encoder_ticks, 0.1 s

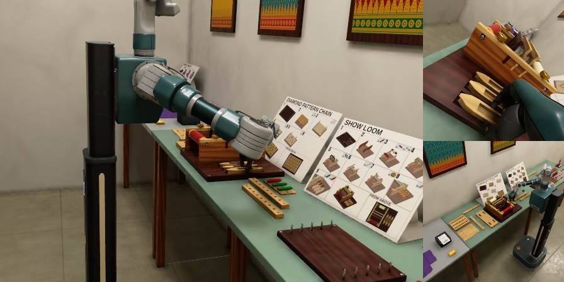R joints 60 48 -80 107 96 -49 -43, 443 -25 839, 0 11 -99, 1 99 11, 16, tips 15 24 124, 15 66 125, 7 45 63, -10 42 56, -22 42 51. Torso joints 677. Base. Camera -245 -1470 1348, 34 91 -25, 94 -34 5
2736,2599,1143,3266,3140,1486,1556,16,15,24,124,15,66,125,7,45,63,-10,42,56,-22,42,51,677,0,0,2048

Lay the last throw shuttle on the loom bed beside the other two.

2735,2599,1143,3267,3140,1487,1556,20,15,22,124,15,69,125,7,45,63,-10,42,56,-21,42,51,677,0,0,2048
